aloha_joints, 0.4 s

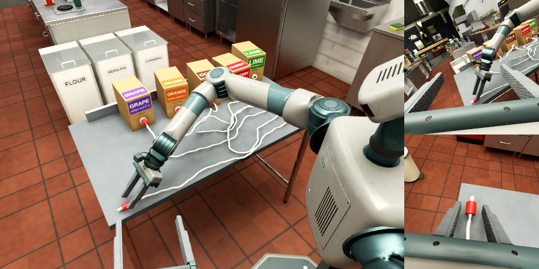R joints 84 44 -104 103 -126 36 40, 726 -137 41, 54 42 -73, 62 -79 0, 47. L joints 29 22 3 128 -91 75 -36, 548 104 312, 34 -94 -7, -91 -31 -28, 128. Torso joints 711. Base. Camera 391 415 881, 7 -74 -67, -100 -8 -2
[0.500, 0.385, 0.048, 2.233, -1.591, 1.307, -0.627, 1.00, 1.459, 0.760, -1.807, 1.794, -2.203, 0.626, 0.699, 0.37, 0.711, 0.000, 0.000, 0.000]

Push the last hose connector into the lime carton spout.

[0.500, 0.385, 0.048, 2.234, -1.591, 1.307, -0.626, 1.00, 1.424, 0.731, -1.811, 1.748, -2.238, 0.600, 0.711, 0.37, 0.710, 0.000, 0.000, 0.000]
